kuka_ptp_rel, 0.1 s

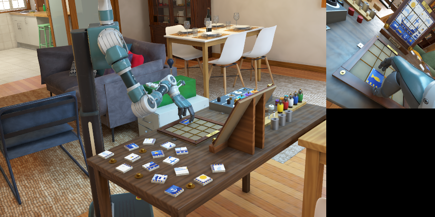R joints 21 18 -60 103 -8 -110 104, 426 -52 821, 0 0 -100, 62 -78 0, 61, tips 15 9 124, 24 85 126, 6 85 125, -10 43 56, -22 41 52. Torso joints 793. Base. Camera 103 -1989 1605, 10 93 -34, 99 -13 -7

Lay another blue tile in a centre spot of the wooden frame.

PTP_REL {A1 0.32, A2 4.20, A3 0.20, A4 3.27, A5 1.99, A6 3.36, A7 -4.04}
GRIP(70.5)
SET_ring({ring_x 0.0, ring_y -0.2, ring_z -1.6})
SET_little({little_x 0.9, little_y -1.2, little_z 3.5})
